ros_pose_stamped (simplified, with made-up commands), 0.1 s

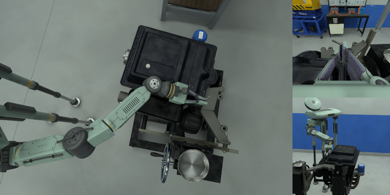R 506 833 1016, 71 64 -31, 67 -74 0, 4. Camera 476 552 1885, -14 9 -99, 56 83 0
pose: {position: {x: 0.5062, y: 0.8327, z: 1.0160}, orientation: {x: -0.755, y: -0.289, z: -0.550, w: 0.212}}
gripper: {position: 0.0038}

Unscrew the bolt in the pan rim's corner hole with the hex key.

pose: {position: {x: 0.5076, y: 0.8320, z: 1.0168}, orientation: {x: -0.734, y: -0.342, z: -0.531, w: 0.248}}
gripper: {position: 0.0000}
